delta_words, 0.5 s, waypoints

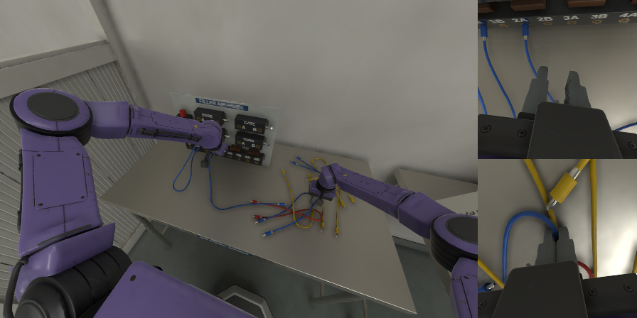R 354 678 383, 1 100 3, 93 0 -37, 5. L -93 508 532, 3 87 49, 87 22 -45, 25. Base. Head 20 46. Camera 691, 0 72 70, 100 0 0

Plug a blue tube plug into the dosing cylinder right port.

R right 1 down 3 away 3 tipaway 0 close 5 L right 136 down 42 near 71 tipnear 3 cw 31 tipright 6 B500500500 E499500
